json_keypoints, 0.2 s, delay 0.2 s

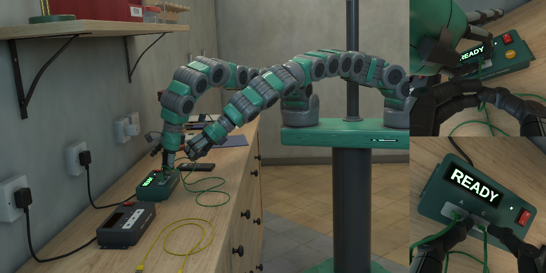R 821 -477 866, -2 -31 -95, -67 -70 24, 59, tips 0 -14 148, 12 103 128, -12 21 147. L 788 -401 907, 39 -68 -62, -88 -8 -47, 0, tips 0 7 130, 12 -3 130, -12 -2 132. Camera 1986 239 1279, -88 -42 -22, -42 91 -8
{"right": {"points": [823.1, -440.1, 980.1, 847.1, -449.5, 856.3, 794.1, -505.2, 875.7], "thumb": [0.0, -14.3, 148.1], "index": [11.5, 103.5, 128.4], "middle": [-11.5, 20.8, 147.4]}, "left": {"points": [741.4, -319.3, 981.2, 779.4, -401.9, 902.3, 797.0, -400.3, 911.6], "thumb": [0.0, 7.3, 130.0], "index": [11.5, -3.1, 129.7], "middle": [-11.5, -2.2, 131.7]}}

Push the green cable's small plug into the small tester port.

{"right": {"points": [816.5, -450.8, 992.4, 842.3, -449.1, 869.2, 795.9, -508.1, 882.2], "thumb": [0.0, -10.9, 145.5], "index": [11.5, 103.4, 128.4], "middle": [-11.5, 20.6, 147.5]}, "left": {"thumb": [0.0, 4.6, 128.1], "index": [11.5, -2.4, 129.3], "middle": [-11.5, 1.6, 129.5]}}
